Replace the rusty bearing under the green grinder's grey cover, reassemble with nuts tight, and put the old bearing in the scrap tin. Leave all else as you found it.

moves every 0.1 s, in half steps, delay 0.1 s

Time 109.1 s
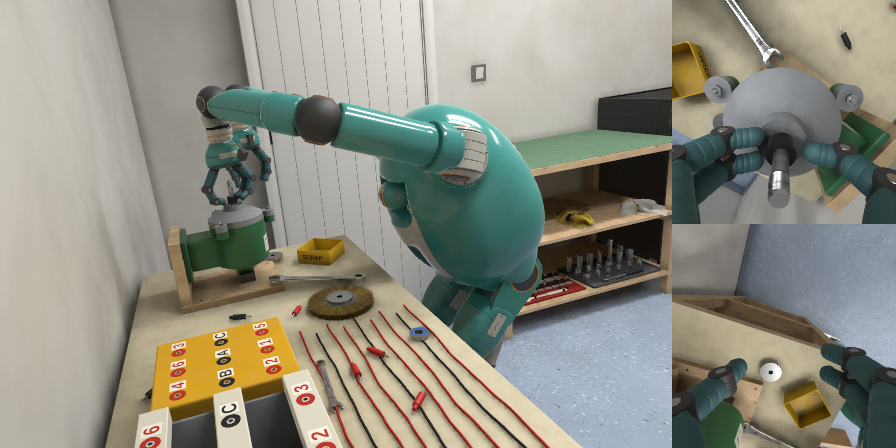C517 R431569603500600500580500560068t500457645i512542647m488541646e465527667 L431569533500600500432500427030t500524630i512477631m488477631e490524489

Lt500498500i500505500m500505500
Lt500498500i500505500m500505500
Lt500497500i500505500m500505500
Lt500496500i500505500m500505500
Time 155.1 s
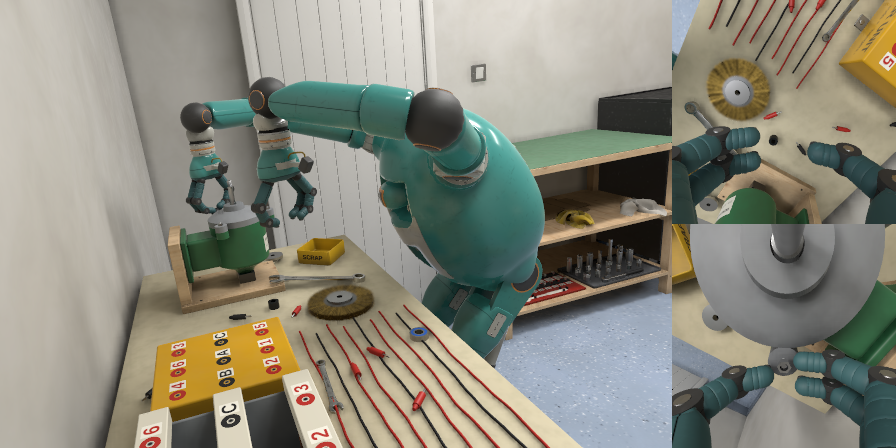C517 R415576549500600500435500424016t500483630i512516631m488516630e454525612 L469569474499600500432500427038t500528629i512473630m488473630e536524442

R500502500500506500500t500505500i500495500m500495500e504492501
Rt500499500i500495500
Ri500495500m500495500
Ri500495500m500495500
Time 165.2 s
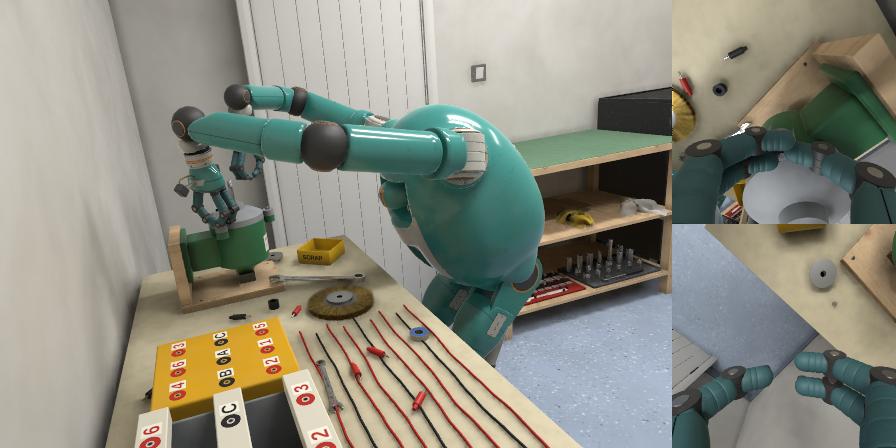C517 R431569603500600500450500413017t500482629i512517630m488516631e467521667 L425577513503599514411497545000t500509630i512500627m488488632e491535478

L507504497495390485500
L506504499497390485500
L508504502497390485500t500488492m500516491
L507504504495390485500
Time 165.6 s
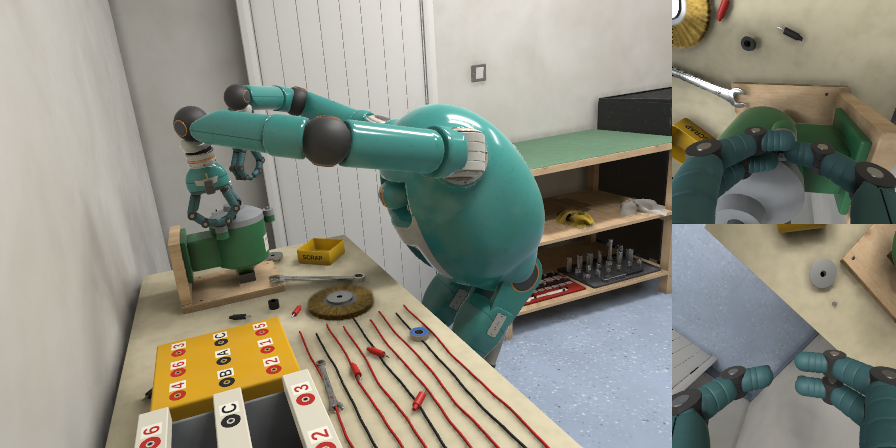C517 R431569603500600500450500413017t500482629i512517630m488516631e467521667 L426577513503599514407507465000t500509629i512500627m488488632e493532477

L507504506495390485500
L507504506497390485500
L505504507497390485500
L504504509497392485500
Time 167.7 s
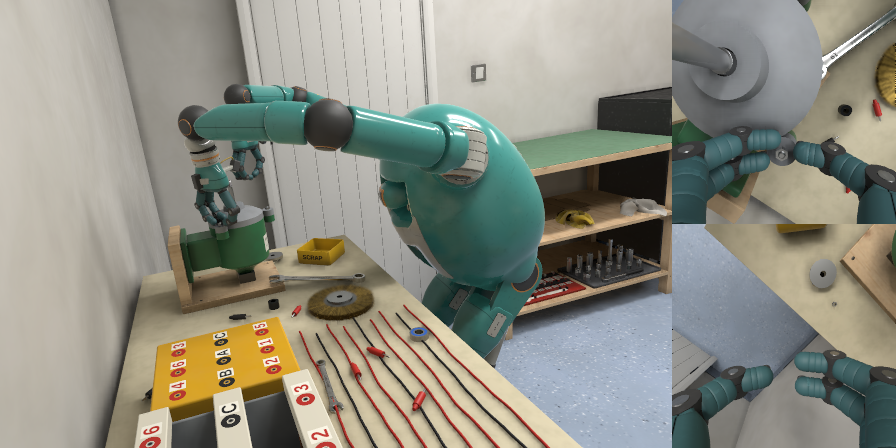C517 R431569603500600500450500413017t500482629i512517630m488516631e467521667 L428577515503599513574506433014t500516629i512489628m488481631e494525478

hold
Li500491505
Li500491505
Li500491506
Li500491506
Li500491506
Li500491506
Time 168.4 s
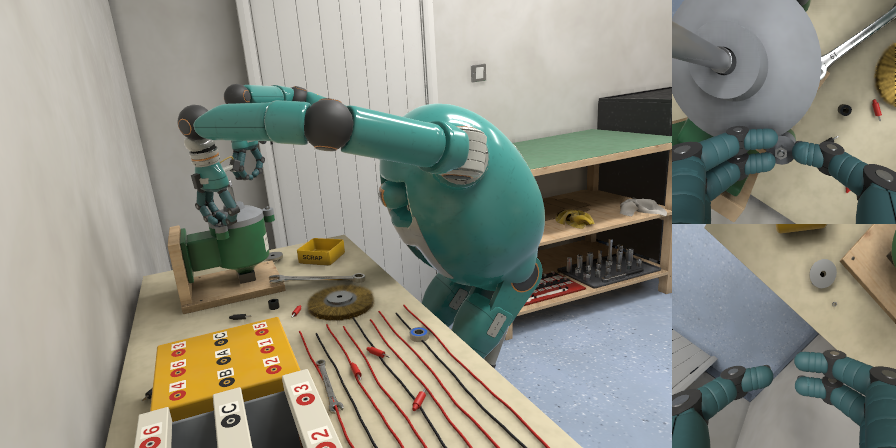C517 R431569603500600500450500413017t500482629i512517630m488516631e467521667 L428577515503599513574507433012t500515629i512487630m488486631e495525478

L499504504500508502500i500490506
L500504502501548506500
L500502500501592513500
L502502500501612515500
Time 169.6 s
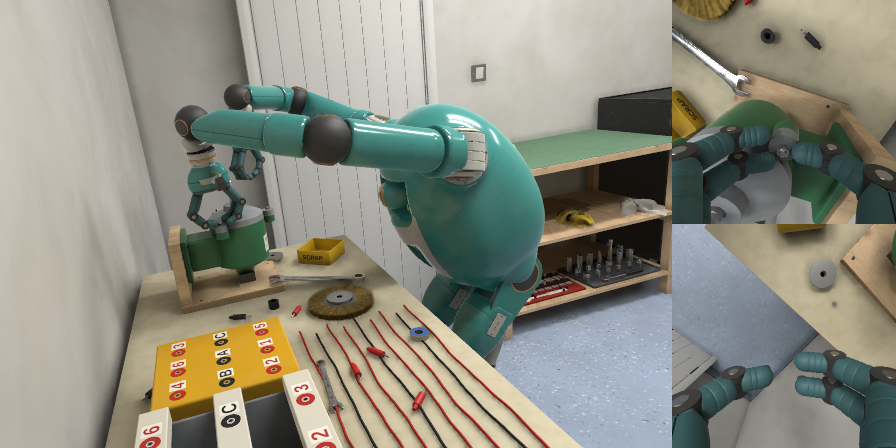C517 R431569603500600500450500413017t500482629i512517630m488516631e467521667 L427577513503599513405507469014t500515629i512483632m488486631e493532477

L494500499503614515500
L493500503503614515500
L495500503503616515500
L497500504503616515500
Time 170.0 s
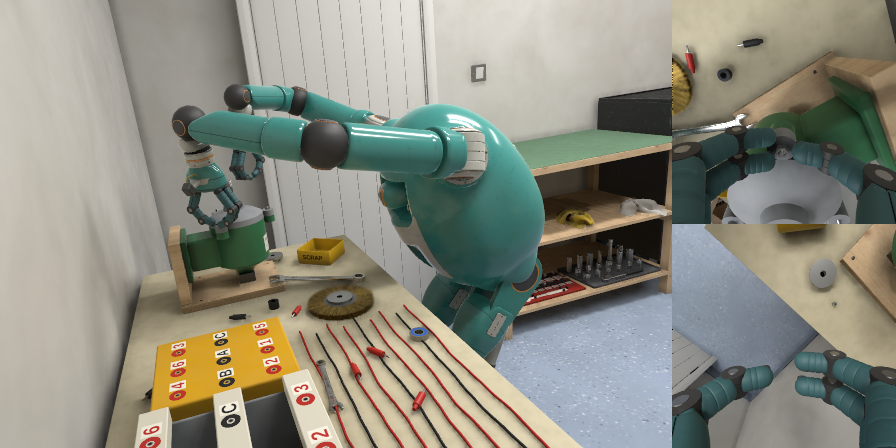C517 R431569603500600500450500413017t500482629i512517630m488516631e467521667 L425577513504599512415497552013t500515629i512485631m488486631e491534478

L495500505505614515500
L497500505505614515500
L499500506503616515500
L501500506503616515500
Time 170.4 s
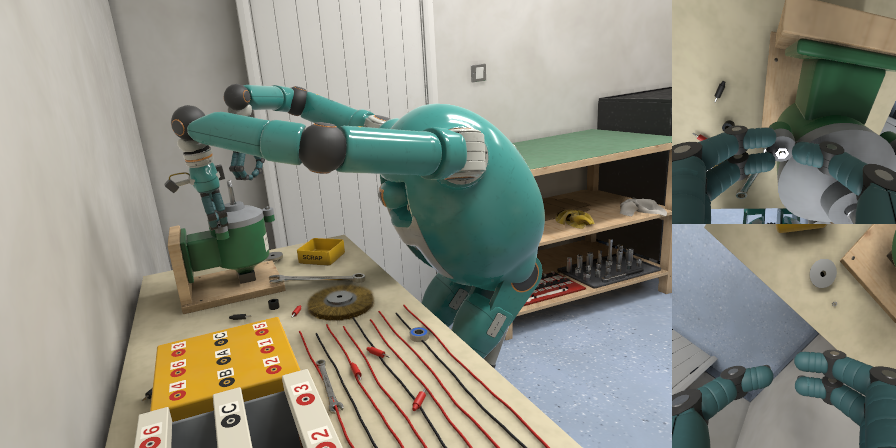C517 R431569603500600500450500413017t500482629i512517630m488516631e467521667 L425577514503599512473489596013t500515629i512485631m488486631e491535479

L501500506503614515500
L501500504503614515500
L504502503503614515500
L505504503503616513500
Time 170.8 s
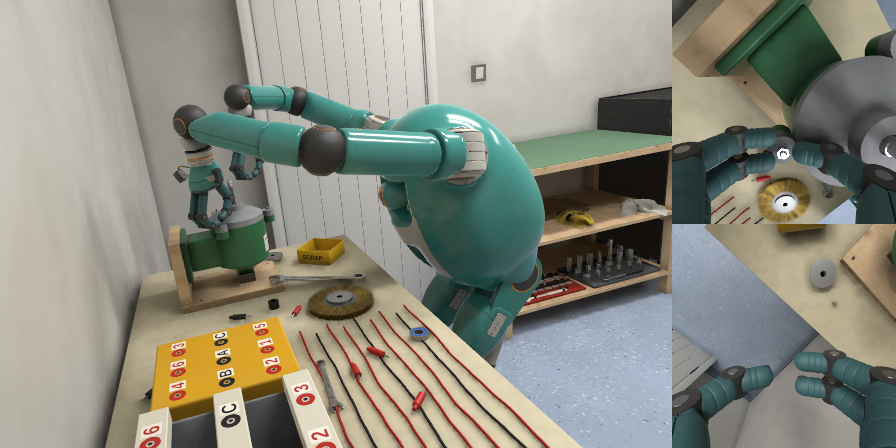C517 R431569603500600500450500413017t500482629i512517630m488516631e467521667 L425577515503599512556489582013t500515629i512485631m488486631e490537480

L505504503503608513500t500497501i500505500m500504500
L504502503502568509500t500496500m500505500
Lt500496500i500505499
Lt500496500i500506500m500505501
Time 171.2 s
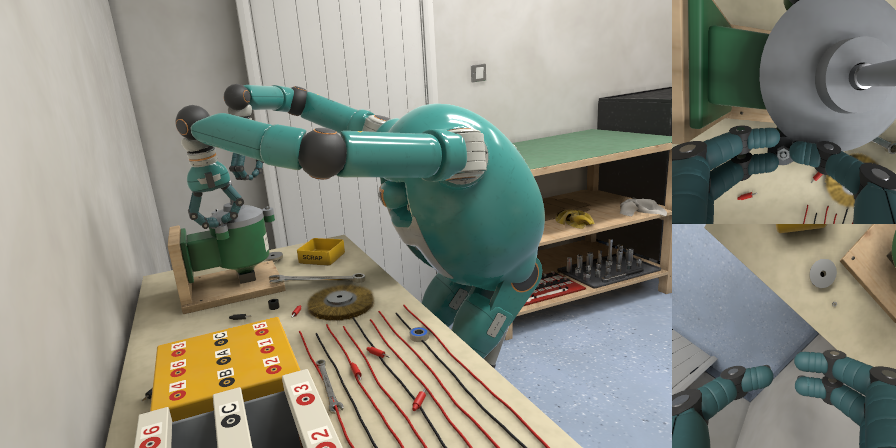C517 R431569603500600500450500413017t500482629i512517630m488516631e467521667 L426577516503599512594494533005t500512630i512490631m488489630e490538479

Lt500496500i500505500m500499500
Lt500501500i500505500
Lt500497497i500502498m500504498
Lm500505498
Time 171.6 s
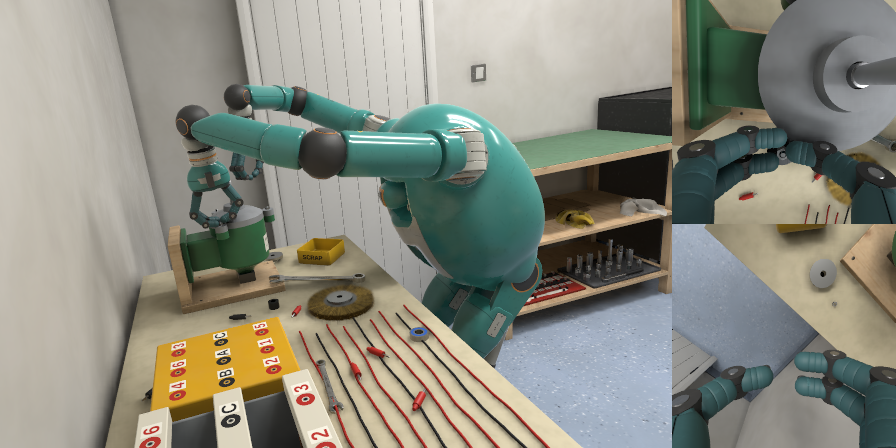C517 R431569603500600500450500413017t500482629i512517630m488516631e467521667 L426577516503599512594493533002t500511630i512495631m488489630e490538479

L498502500500492498500m500505499
L498502500497452493500m500505499e502492502
Re502498500 L496502497496410489500t500496498i500501500
L495502497497388487500m500506498
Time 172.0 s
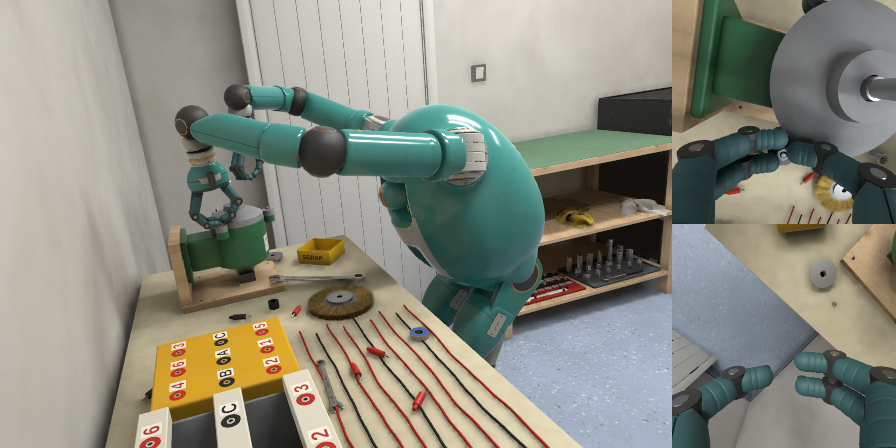C517 R431569603500600500450500413017t500482629i512517630m488516631e467522667 L426577516503599511584491554001t500511629i512495629m488489630e490537479

L497502495497382485500t500495498
L497502495497384485500t500494497i500502499m500507497
L497504495497382485500m500508497
L499504496497382487500
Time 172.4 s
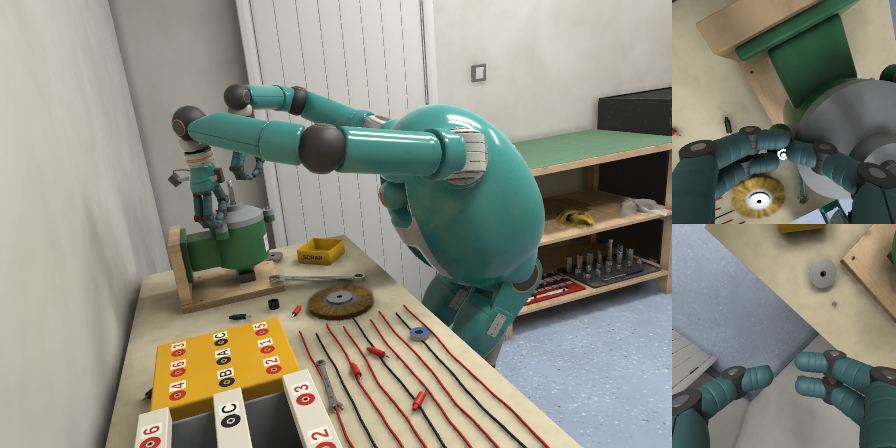C517 R431569603500600500450500413017t500482629i512517630m488516631e467521667 L425577514504599512512488599000t500510629i512496629m488489631e490536480

L501504494495384487500t500493496i500502499m500509496
L501504494495384485500
L503504496497384485500t500492495i500502499m500511495
L505504497497384487500
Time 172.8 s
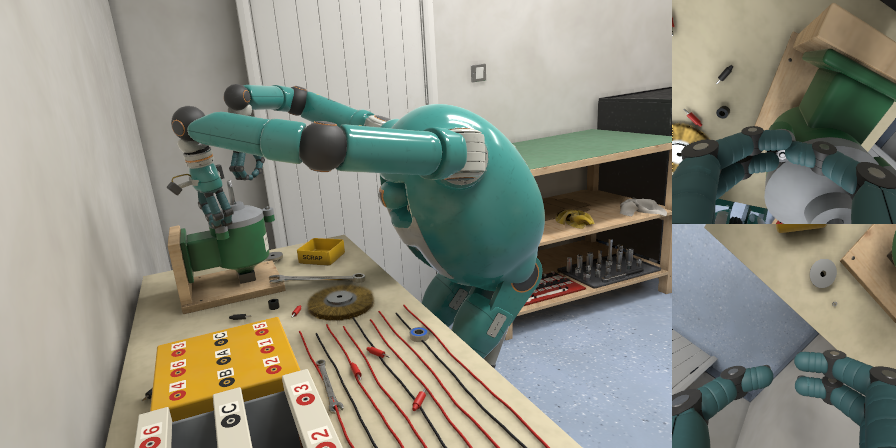C517 R431569603500600500450500413017t500482629i512517630m488516631e467521667 L425577513504599512431494573000t500510629i512498628m488489631e491535479

L505504497497384485500t500492495i500502499m500512494
L506502499497384485500
Re500500500 L506502499495384485500t500491495i500503499m500513493e507486493
L506502501495384485500
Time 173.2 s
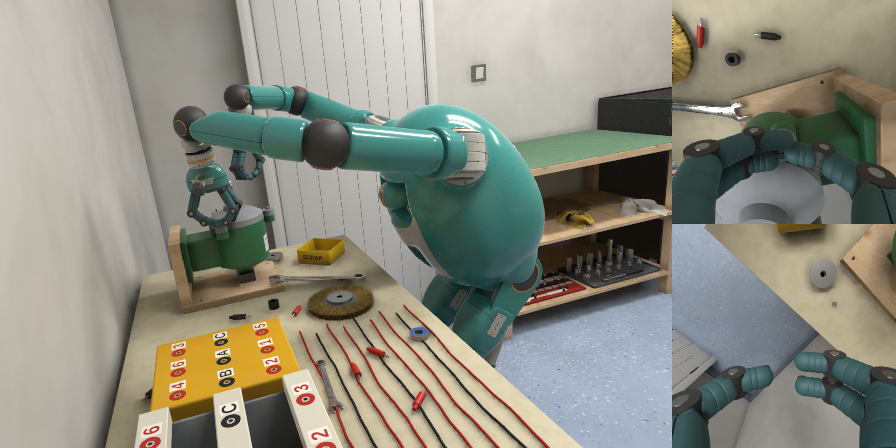C517 R431569603500600500450500413017t500482629i512517630m488516631e467521667 L426577512503599512401505484000t500509629i512499627m488488632e493533477

L507502504497384485500t500490494i500503498m500515491
L507502506497384487500
L505502507497384485500
L505502507497384485500t500489494i500504498m500516490
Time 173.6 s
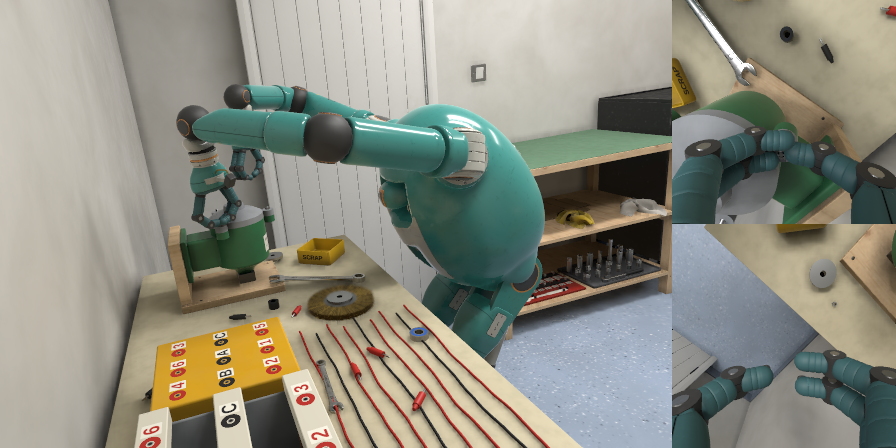C517 R431569603500600500450500413017t500482629i512517630m488516631e467521667 L427577513502599513450512414000t500509629i512500627m488488632e494530476

L502502509495384485500
L500504508495384485500
L500504510497384485500e502482509
L498504510497386485500
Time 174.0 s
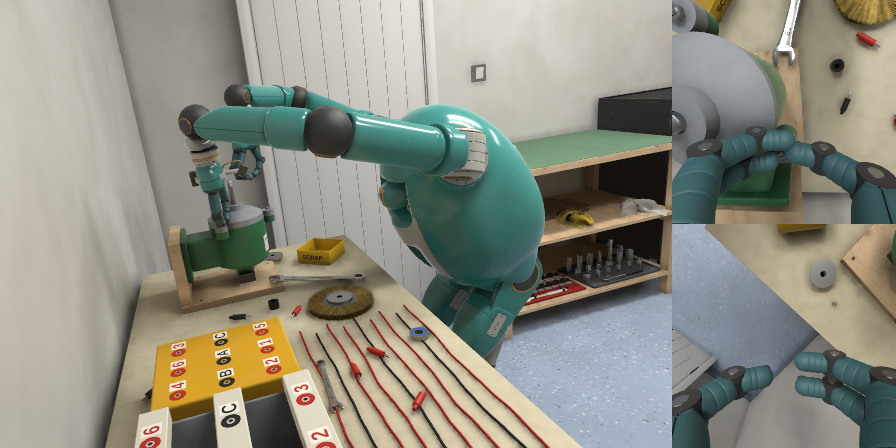C517 R431569603500600500450500413017t500482629i512517630m488516631e467521667 L428577514502599512534510407000t500509629i512500628m488488632e494527477

L496504507497394487500t500492495i500502498m500513493
L497504505498432491500t500497498i500501499m500505498
Lt500501500i500499500m500499500
Lt500502500i500498500m500497500
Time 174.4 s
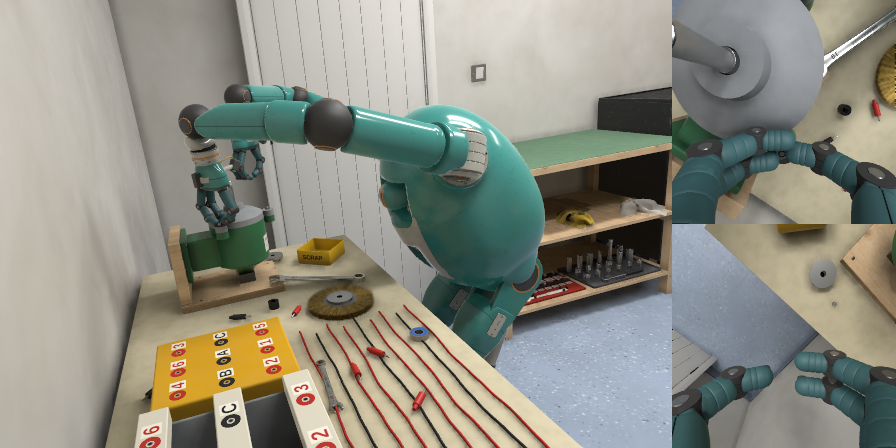C517 R431569603500600500450500413017t500482629i512517630m488516631e467521667 L427577515503599512576506436000t500510629i512500628m488489632e494525478

L500504502500500500500t500503500i500496500m500496500
Lt500504500i500495500m500495500
Lt500506500i500489502m500494501
Lt500503500i500489502m500494500
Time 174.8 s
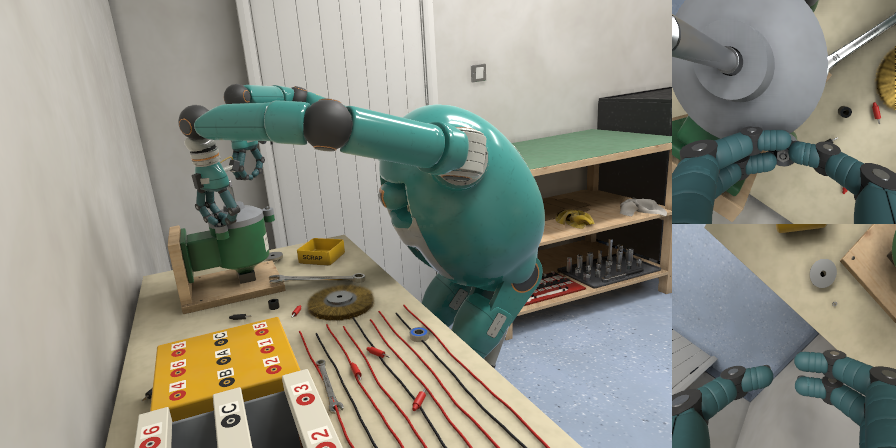C517 R431569603500600500450500413017t500482629i512517630m488516631e467521667 L427577515503599512577506436005t500513629i512496628m488486631e494525478

Li500491502
Li500493502
Li500493503m500503500
Li500493504m500504500
Lm500504500
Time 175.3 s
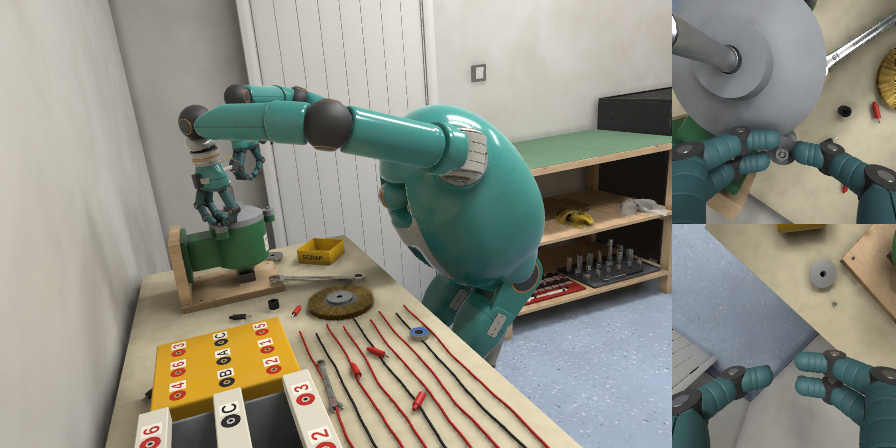C517 R431569603500600500450500413017t500482629i512517630m488516631e467521667 L427577515502599512577506436013t500516629i512488628m488482631e494525478

Li500494504
Li500493504
L500502502500508500500i500493504
L500502500501548506500i500493505
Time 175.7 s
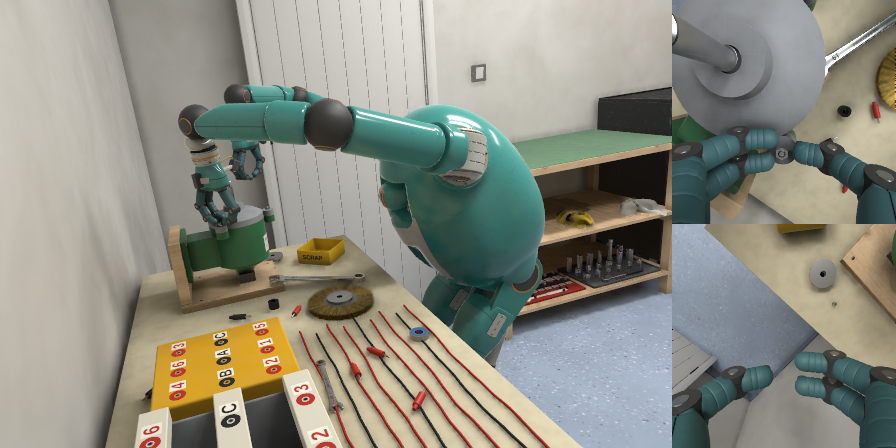C517 R431569603500600500450500413017t500482629i512517630m488516631e467521667 L428577515502599512576506435012t500516629i512487629m488485631e494525478

L502500498502592511500
L504500499501612513500i500495504
L502502498503616515500
L501504496503616515500
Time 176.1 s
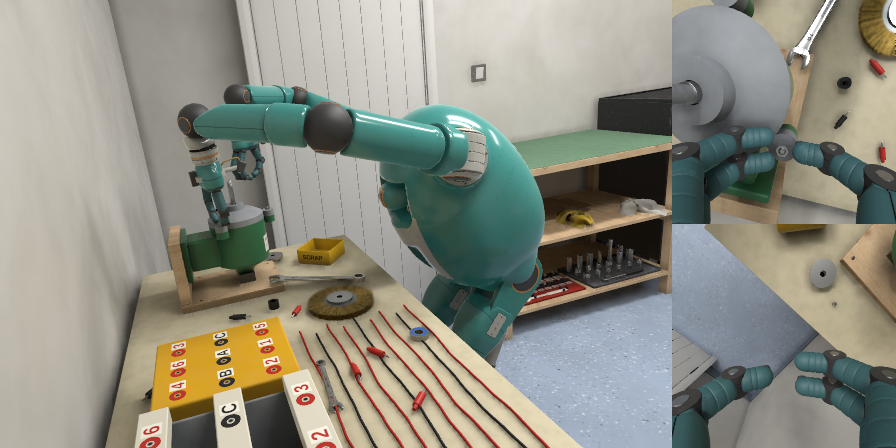C517 R431569603500600500450500413017t500482629i512517630m488516631e467521667 L428576514502599512520511403014t500516629i512483632m488485631e494528477

L499502494501616515500i500498502
L497502495501616515500i500499500
L495500497503616513500i500503498
L495500497503616513500i500504497
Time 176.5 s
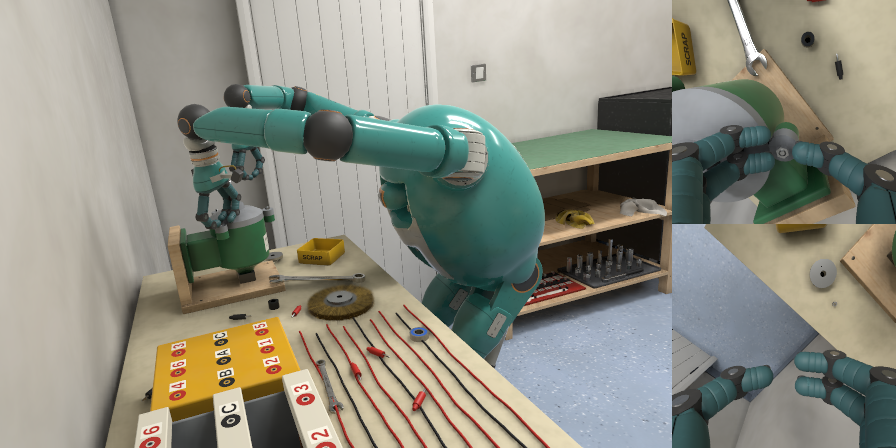C517 R431569603500600500450500413017t500482629i512517630m488516631e467521667 L427577513502599512438511422015t500516629i512481634m488485631e493531476

L495500497503616515500i500504498
L494500499503616515500
L494500501503614513500
L493500503503614513500i500501499
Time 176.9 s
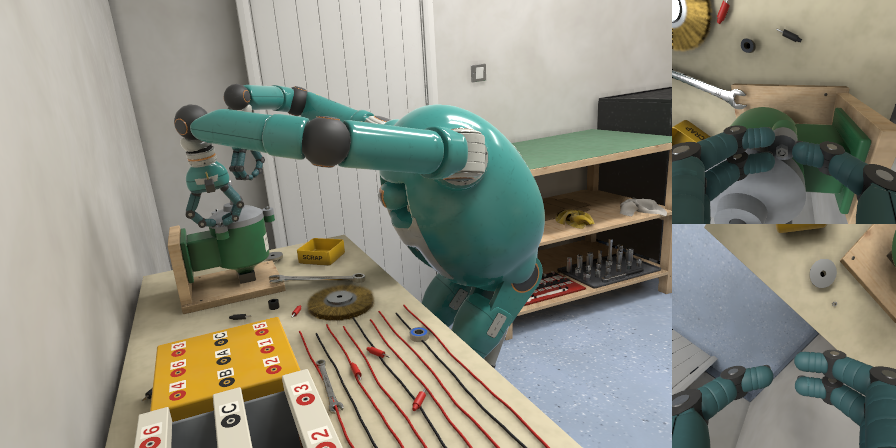C517 R431569603500600500450500413017t500482629i512517630m488516631e467521667 L426577513503599512401504487013t500516629i512485631m488485631e492533477

L495500503503616515500
L495500503503616515500
L497500504503614515500e495500505
L497500505503614513500
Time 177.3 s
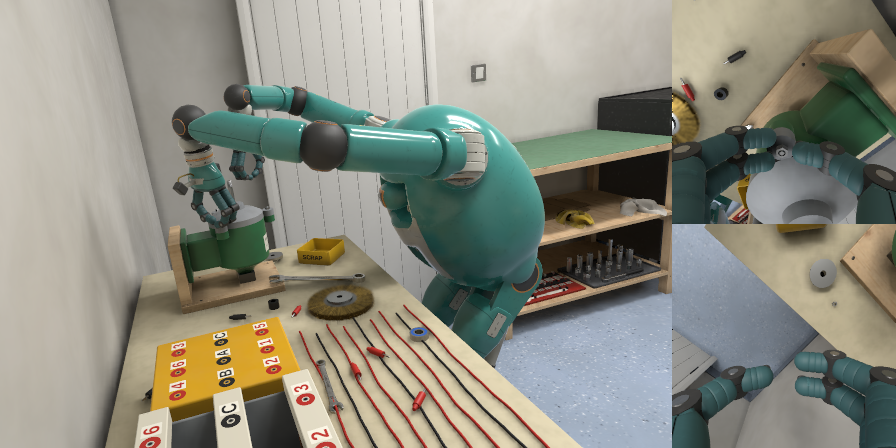C517 R431569603500600500450500413017t500482629i512517630m488516631e467521667 L425577513503599512425495566013t500516629i512486630m488485631e491535479

L499498506503616513500
L501500506503616513500
L501500504503614515500
L503502505503614515500
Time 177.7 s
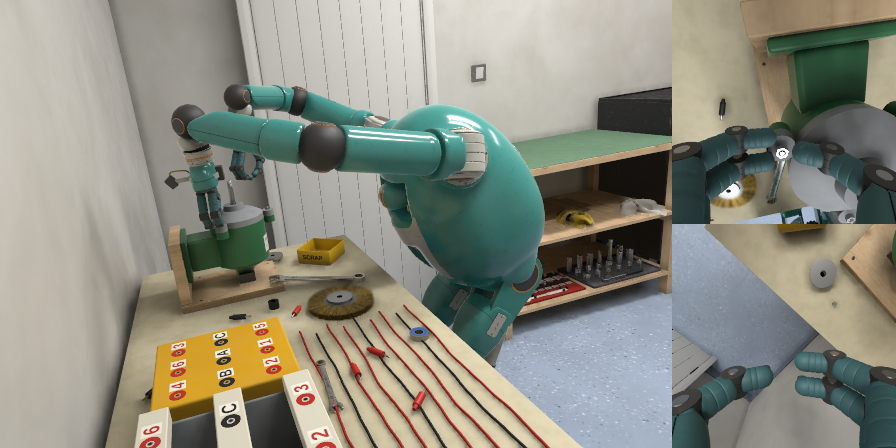C517 R431569603500600500450500413017t500482629i512517630m488516631e467521667 L425577515503599511513489598013t500516629i512486630m488485631e490536480

L503502505503616513500
L503502505503616513500
L504502503501606513500t500496500i500504500m500504500
L504502501500566508500i500505500m500505500
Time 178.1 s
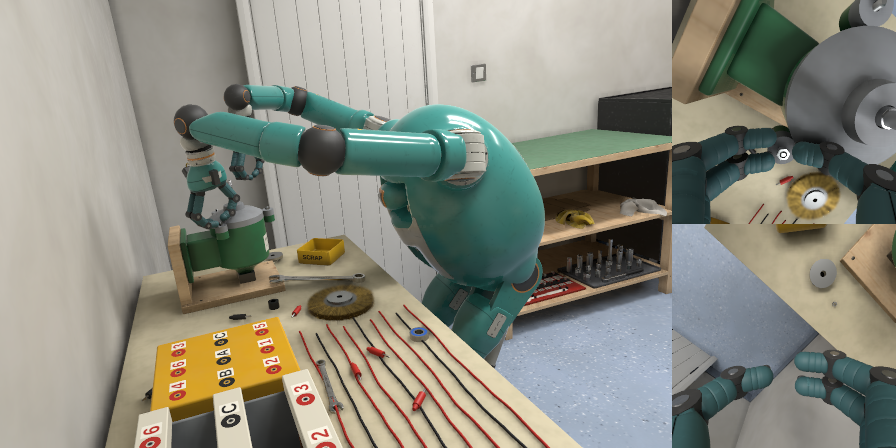C517 R431569603500600500450500413017t500482629i512517630m488516631e467521667 L425577516503599511578491562013t500515629i512486630m488485631e490537480

L502500500502524502500t500496500m500505500
Lt500496500i500505500m500505500
L500502500500500500500i500505500m500500499
Lt500501500i500505500m500500499
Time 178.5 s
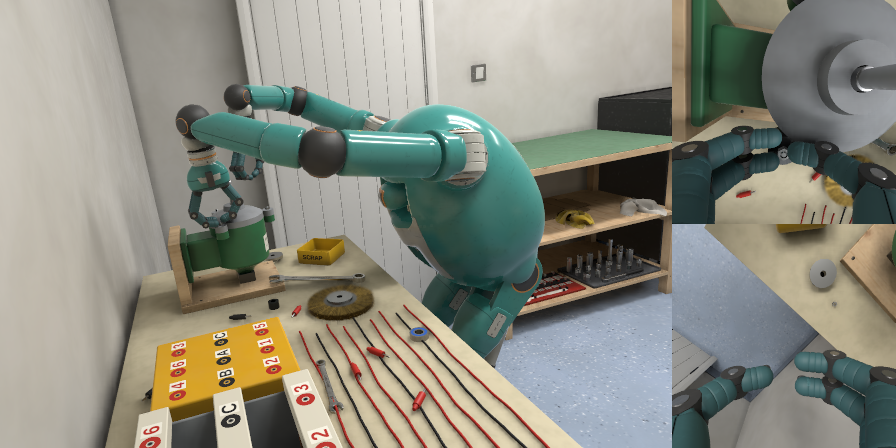C517 R431569603500600500450500413017t500482629i512517630m488516631e467521667 L426577516503599511593494536003t500511630i512491630m488490631e490537479

Lt500499498i500501499m500503498
Lt500495496i500503497m500508497
L500500500500492498500t500494496i500503497
L498500500499452494500t500493496
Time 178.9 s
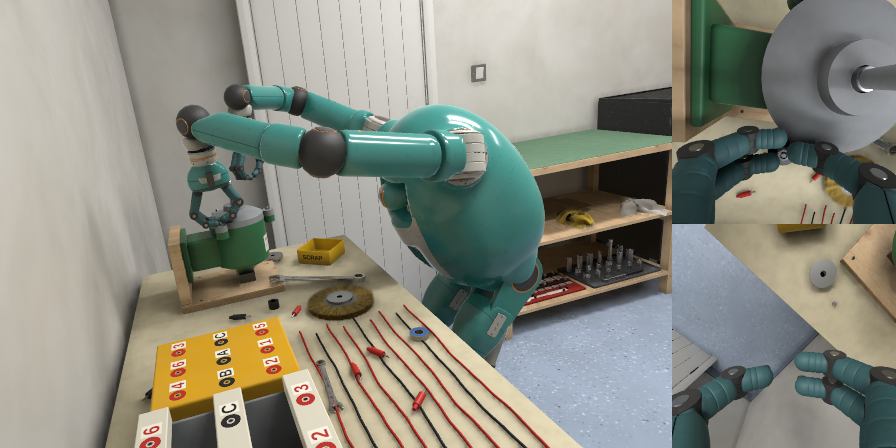C517 R431569603500600500450500413017t500482629i512517630m488516631e467521667 L426577516503599511593494537001t500511629i512495629m488490630e490537479

L495500497498410489500t500492496i500503499m500508497
L495500497497390487500m500509496
L495500495497386487500t500491495i500503499
L497502495497384487500t500490494m500510495e502490498
